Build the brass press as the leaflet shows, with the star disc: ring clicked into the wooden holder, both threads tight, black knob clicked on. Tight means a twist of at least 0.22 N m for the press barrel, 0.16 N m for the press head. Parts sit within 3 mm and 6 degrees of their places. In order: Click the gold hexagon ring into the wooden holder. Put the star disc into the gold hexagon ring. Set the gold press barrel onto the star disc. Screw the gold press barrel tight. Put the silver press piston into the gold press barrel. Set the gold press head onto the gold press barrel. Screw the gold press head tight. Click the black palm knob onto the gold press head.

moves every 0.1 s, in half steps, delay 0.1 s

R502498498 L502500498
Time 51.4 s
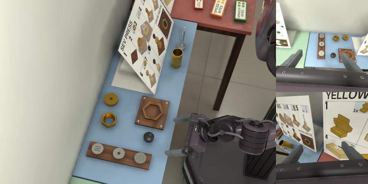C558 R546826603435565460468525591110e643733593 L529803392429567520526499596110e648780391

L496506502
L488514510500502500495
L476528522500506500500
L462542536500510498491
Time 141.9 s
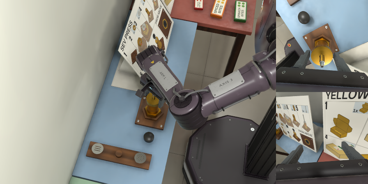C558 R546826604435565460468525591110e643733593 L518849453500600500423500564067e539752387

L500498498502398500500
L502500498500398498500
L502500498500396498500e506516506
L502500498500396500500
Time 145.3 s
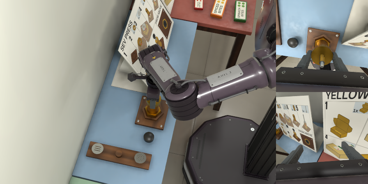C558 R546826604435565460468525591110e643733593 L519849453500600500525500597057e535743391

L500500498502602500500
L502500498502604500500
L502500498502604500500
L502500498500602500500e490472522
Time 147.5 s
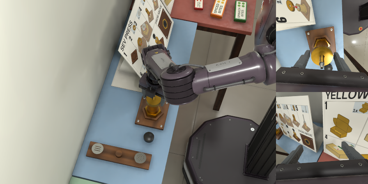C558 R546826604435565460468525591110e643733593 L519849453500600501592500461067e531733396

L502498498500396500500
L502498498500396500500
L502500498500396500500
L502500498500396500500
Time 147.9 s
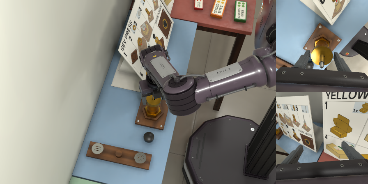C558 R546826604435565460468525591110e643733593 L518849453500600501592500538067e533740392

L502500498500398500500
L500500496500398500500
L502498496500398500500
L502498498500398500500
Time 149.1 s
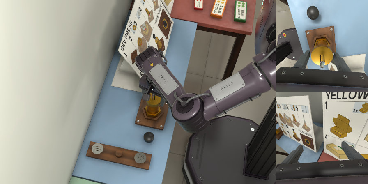C558 R546826604435565460468525591110e643733593 L519849453500600500408500539067e541756387

L502500498500396500500
L502500498502398500500
L502498496502398500500e500502502
L502498496500398500500
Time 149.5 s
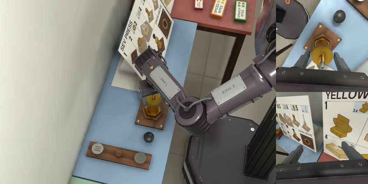C558 R546826604435565460468525591110e643733593 L519850453500600500408500462067e544760386

L500498498500420500500
L502502498500462498500
L500498498500490500500
L502498498
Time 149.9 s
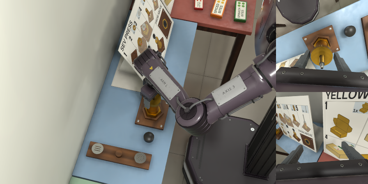C558 R546826604435565460468525591110e643733593 L518850453500600500435500424067e544761386

L502498498500502500494
hold
hold
hold
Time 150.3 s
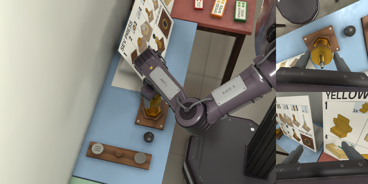C558 R546826604435565460468525591110e643733593 L518849453500600500434500425061e544761387

L502500498502500500494
hold
L502500498500500500494
hold
L502500498500522500500
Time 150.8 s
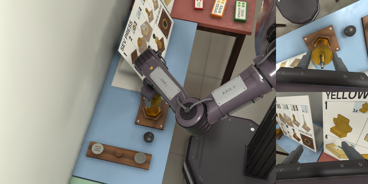C558 R546826604435565460468525591110e643733593 L518849453500600500434500425057e544761386

L502500498500564500500e488482504
L502500498500594500500
L502500498500602502500
L502500496500602502500
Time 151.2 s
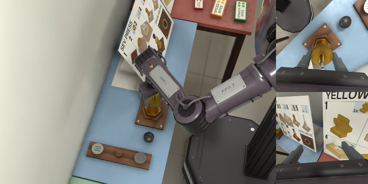C558 R546826604435565460468525591110e643733593 L518849453500600500409500458057e542758387

L502500496500604500500
L502500496500604502500
L502500498500604502500e484476510
L502500498500604502500
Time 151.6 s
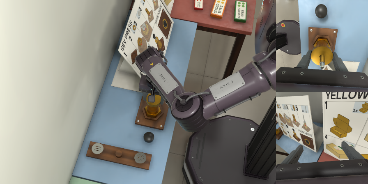C558 R546826604435565460468525591110e643733593 L519850453500600500406500535057e540754387

L502500498500602502500
L502500498500602502500
L502500498500604502500
L502500498502604500500
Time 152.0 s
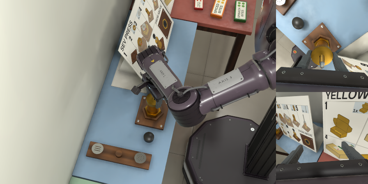C558 R546826604435565460468525591110e643733593 L519850453500600500458500591057e537749389

L502500498502602500500e486474514
L502500498502602500500
L502500498502604500500
L502500498502604500500
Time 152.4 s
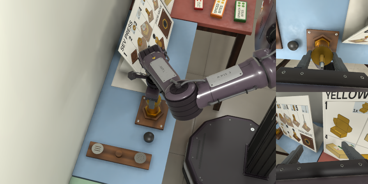C558 R546826604435565460468525591110e643733593 L519850453500600500535500594057e535743391

L502500498502602500500
L502500498502602500500
L502500498502602500500
L502500498500604500500e490472522
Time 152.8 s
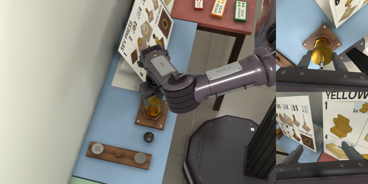C558 R546826604435565460468525591110e643733593 L518850453500600500591500542057e533738393

L502500498500604500500
L502500498500604500500e494482516
L502500498500602500500
L502500498500578500500
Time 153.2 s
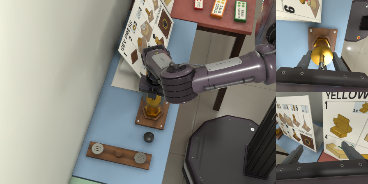C558 R546826604435565460468525591110e643733593 L518850453500600500594500465057e531733397

L502500498500538500500
hold
hold
L502500498500500500510
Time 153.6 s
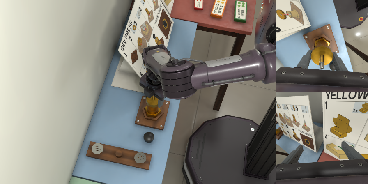C558 R546826604435565460468525591110e643733593 L518850453500600500575500434057e530730398

hold
hold
hold
hold
hold
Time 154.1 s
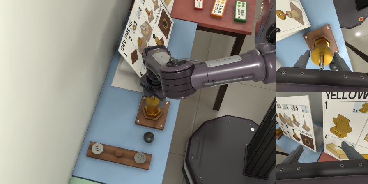C558 R546826604435565460468525591110e643733593 L519850453500600500575500434067e530730399

L500498496500492500500
L500498496500456500500
L502500498500418500500
L502500498500400500500
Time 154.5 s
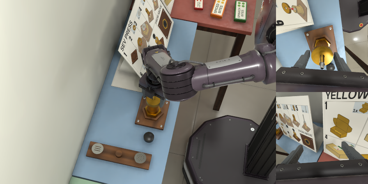C558 R546826604435565460468525591110e643733593 L518850453500600500588500453067e531731398

L502498496500398500500
L502498498500398500500
L500500498500396502500
L502500498500396500500
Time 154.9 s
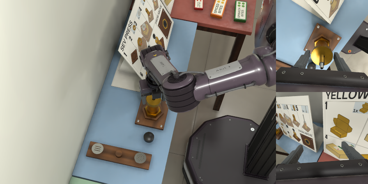C558 R546826604435565460468525591110e643733593 L518850453500600500596500528067e533738393

L502500498500396500500
L502500498500398500500
L502498498500398500500
L502498498500398500500
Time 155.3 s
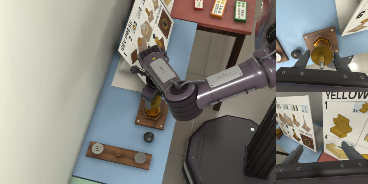C558 R546826604435565460468525591110e643733593 L519850453500600500547500588067e535744390

L502500496500398500500
L502500496500396500500
L502498498500396500500
L502498498500398500500e508518500
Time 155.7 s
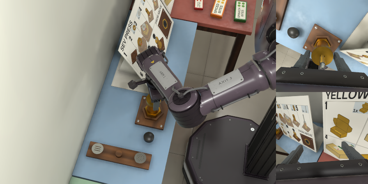C558 R546826604435565460468525591110e643733593 L518850453500600500471500596067e538750388

L500500500500398500500
L500500498500398500500
L502500498500396500500
L502500496500396500500
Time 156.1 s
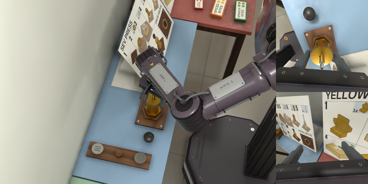C558 R546826604435565460468525591110e643733593 L518850453500600500412500548067e540754387

L502498498500398500500
L502498498500398500500e508516504
L502500500500396500500
L502500498500396500500e502508504
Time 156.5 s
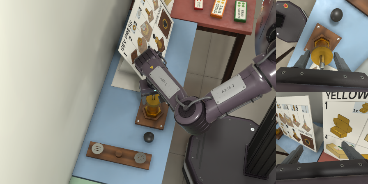C558 R546826604435565460468525591110e643733593 L518850453500600500404500471067e543759387

L502500498500404500500e498500504
L500496498502442500500
L502498498500480500500
hold
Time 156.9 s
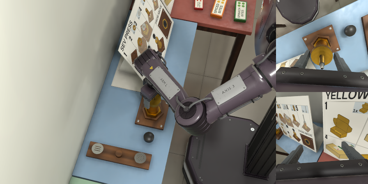C558 R546826604435565460468525591110e643733593 L518850453500600500434500425067e544760386

L502500498500500500494
hold
hold
hold
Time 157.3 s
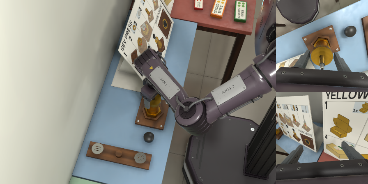C558 R546826604435565460468525591110e643733593 L518850453500600500435500424066e544760387

L502498498500500500494
hold
L502498498502500500494
hold
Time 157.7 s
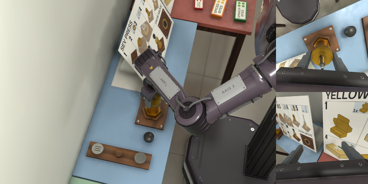C558 R546826604435565460468525591110e643733593 L518850453500600500435500424057e544760387

L502498498500508500500
L502498498500544500500
L502498498500582500500
L502498498500600500500
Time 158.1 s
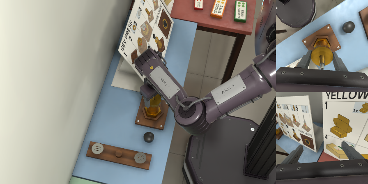C558 R546826604435565460468525591110e643733593 L518850453500600500419500441057e544759387

L502498498500604500500e484476506
L502498498500604500500
L502498498500602500500
L502498498500602500500
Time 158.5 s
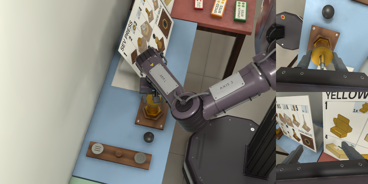C558 R546826604435565460468525591110e643733593 L518850453500600500401500516057e541755387

L502498498500604500500
L502498498500604500500e486474510
L502498498500602500500
L502498498500602500500
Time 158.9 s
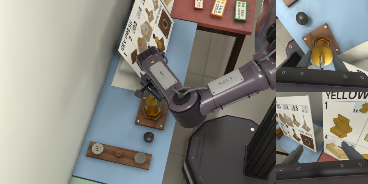C558 R546826604435565460468525591110e643733593 L518850453500600500441500581057e538750388

L502498498500604502500
L502498498500604502500
L502498498500604500500e486472514
L502498498500602500500
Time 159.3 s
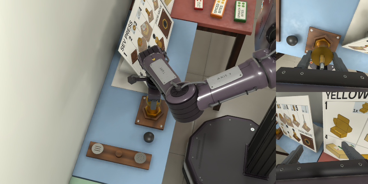C558 R546826604435565460468525591110e643733593 L518850453500600500516500599057e536746390

L502498498500602500500
L502498498500604500500
L502498498500604500500
L502500498500602500500e488470524
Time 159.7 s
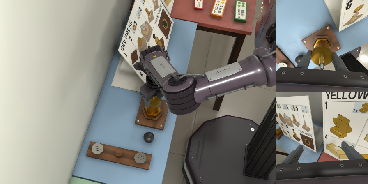C558 R546826604435565460468525591110e643733593 L518850453500600500581500558057e533740393

L502500498500602500500
L502500498500604500500
L502500496500604500500e496486510
L502500496500602500500
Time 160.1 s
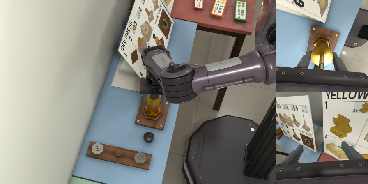C558 R546826604435565460468525591110e643733593 L518851453500600500599500484057e531733397

L502500496500594500500
L502500498500560500500
L502498498500524500500
hold
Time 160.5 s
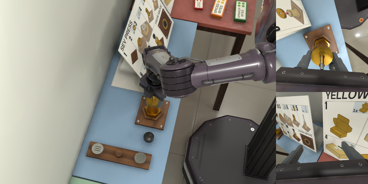C558 R546826604435565460468525591110e643733593 L519851453500600500576500435057e530730399

hold
L500498496500510500500
L500498496500518500500
L502498498500516502500
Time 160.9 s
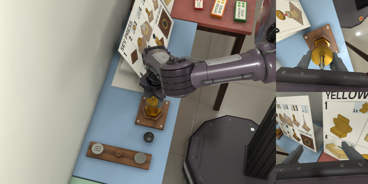C558 R546826604435565460468525591110e643733593 L518851453500600500573500432057e530730399

hold
hold
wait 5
L504498500500504500521
hold
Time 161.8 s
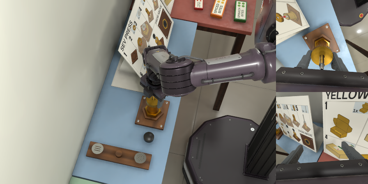C558 R546826604435565460468525591110e643733593 L518851453500600500570500429057e530729400

hold
hold
hold
L500500496
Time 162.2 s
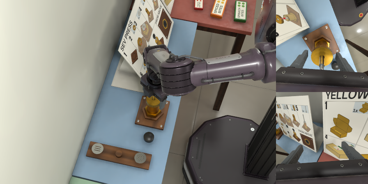C558 R546826604435565460468525591110e643733593 L519850454500600500569500428078e530729400

hold
hold
hold
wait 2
L502484498502498500500
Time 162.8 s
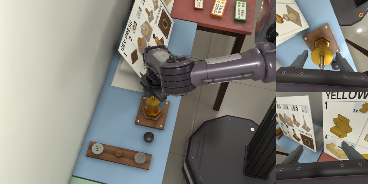C558 R546826604435565460468525591110e643733593 L519851453500600500569500428078e530729400

L502468496
L500448494500494502500
L502436492500492502500
L502444488500492502500
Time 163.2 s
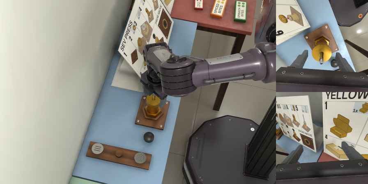C558 R546826604435565460468525591110e643733593 L519844453499600500571501429078e530725397

L504464482500486504497
L502482478502464512500
L500496478506444518500
L500506476508434520500
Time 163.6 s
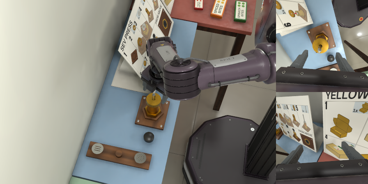C558 R546826604435565460468525591110e643733593 L519835450494600501581505441078e532721391

L500512474510432520500
L502520470514434520500
L502526470516434522496
L502530466518434522500
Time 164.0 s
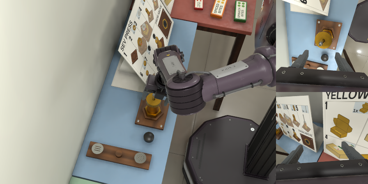C558 R546826604435565460468525591110e643733593 L519838445479598502597521488075e534726383

L502530466522436520500
L504530466524438520500
L504530466526438520497
L504530466530438520500
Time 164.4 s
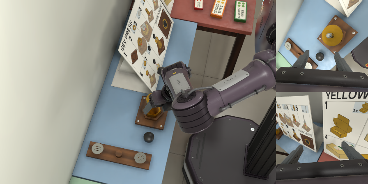C558 R546826604435565460468525591110e643733593 L519845438463593502586533539071e539734374

L504530468532440520500e540540456
L504530468536442520500e540536460
L502530466538444520497e542536466
L502530466540446520500e544544472
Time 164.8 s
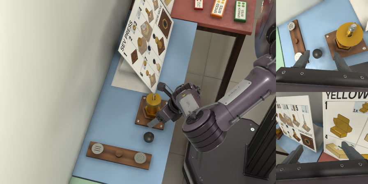C558 R546826604435565460468525591110e643733593 L519852431449586503552529580068e547742365

L502528466540448520500e542548480
L502522472536456518500e532544492
L500518478530466516500e526538498
L500510488518482510500e516526500
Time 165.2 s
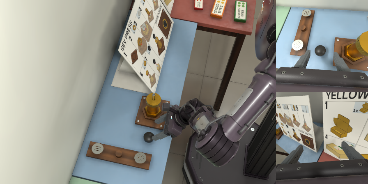C558 R546825603435565460468525591110e643733593 L520858424436577503513507599065e556751360

hold
hold
hold
hold
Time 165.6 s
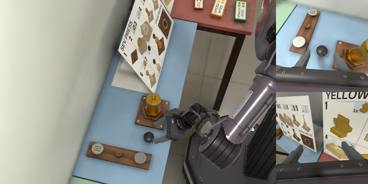C558 R546826604435565460468525591110e643733593 L520859423433574503505500600065e558754360

hold
L496510498500500500497
L490520500
L482530500
L480536500
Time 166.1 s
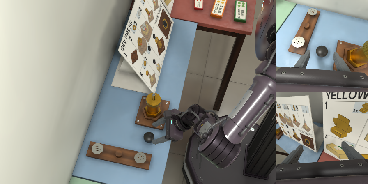C558 R546826604435565460468525591110e643733593 L518862423433574503505500600065e558755361

L480536500
L482532500
L486526498
L490518498
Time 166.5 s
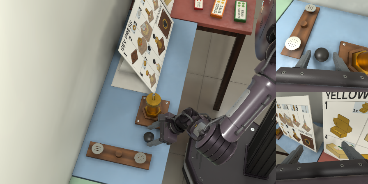C558 R546826604435565460468525591110e643733593 L513870423433574503505500600062e557760365

L496510498
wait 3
L502500498500500500460
L500500498500500500460
L500498498500500500460
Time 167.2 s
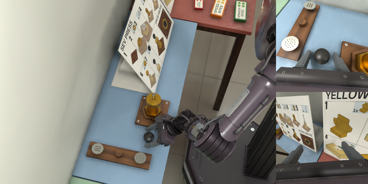C558 R546826604435565460468525591110e643733593 L512872423433574503505500600062e557761367

L502498498
hold
L502500498502500502460
L502500498502500502490
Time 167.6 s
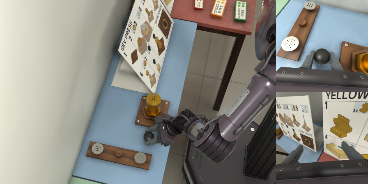C558 R546826604435565460468525591110e643733593 L512872423433574503505500600041e557761367

L502500498500500500490
L502492498500500500490
L502478498
L500456500500502500500
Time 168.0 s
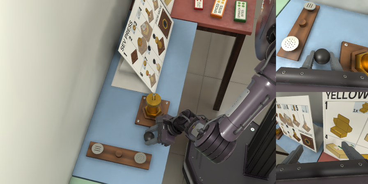C558 R546826604435565460468525591110e643733593 L512872423433574504505500600040e557761367

L500430504500506500500
L502412510500510500500
L504402520500514500500
L506400532500518500500
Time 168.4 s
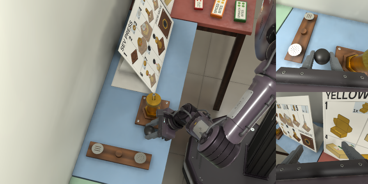C558 R546826604435565460468525591110e643733593 L512858425433574506509500600040e558753359

L508404542500520500500
L508414554500520500500e500464486
L510426570500522500500
L512444576500520500500
